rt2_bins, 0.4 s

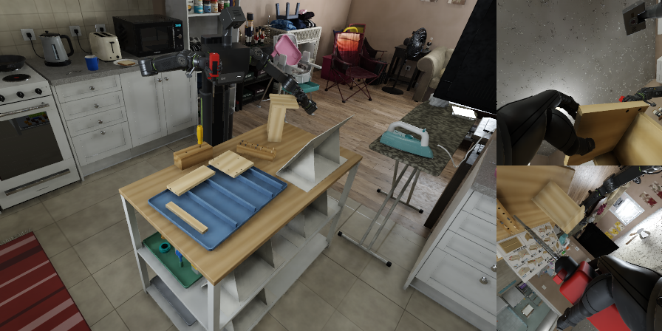R 488 -288 1217, 100 5 -4, -5 99 -10, 32, tips 13 -3 105, 21 44 100, 4 38 100, -12 40 99, -24 48 90. L 546 185 1028, 12 -99 0, 0 0 -100, 40, tips 13 -13 105, 20 -65 105, 5 -65 105, -8 -33 55, -18 -33 50. Base. Camera 1744 -946 1646, -67 47 -57, 53 84 7

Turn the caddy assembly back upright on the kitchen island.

0 128 128 128 128 128 128 203 128 128 128 128 128 128 128 128 128 128 128 128 128 128 128 151 112 127 127 128 156 129 128 128 128 128 128 128 128 128 128 128 128 128 128 128 128 128 128 128
